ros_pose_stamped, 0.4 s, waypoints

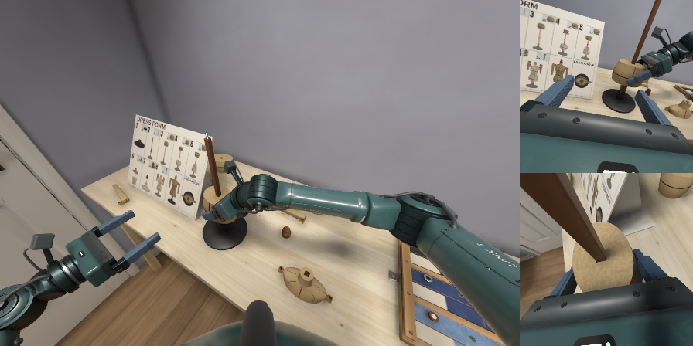R 490 118 121, 43 60 -67, 81 -59 -1, 91. L 393 291 152, 82 -57 -4, -57 -82 0, 110. Base. Camera 116 -1 526, 80 0 -60, -1 -100 0
right_pose: {position: {x: 0.4905, y: 0.1176, z: 0.1207}, orientation: {x: -0.817, y: -0.411, z: -0.358, w: 0.189}}
right_gripper: {position: 0.0906}
left_pose: {position: {x: 0.3933, y: 0.2908, z: 0.1525}, orientation: {x: 0.689, y: -0.217, z: 0.659, w: 0.209}}
left_gripper: {position: 0.1100}
base: {forward: 0.0000, left: 0.0000, turn_left: 0.000}

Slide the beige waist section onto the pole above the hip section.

right_pose: {position: {x: 0.4869, y: 0.1122, z: 0.1269}, orientation: {x: -0.818, y: -0.410, z: -0.356, w: 0.190}}
right_gripper: {position: 0.1034}
left_pose: {position: {x: 0.3853, y: 0.2910, z: 0.1525}, orientation: {x: 0.689, y: -0.217, z: 0.659, w: 0.209}}
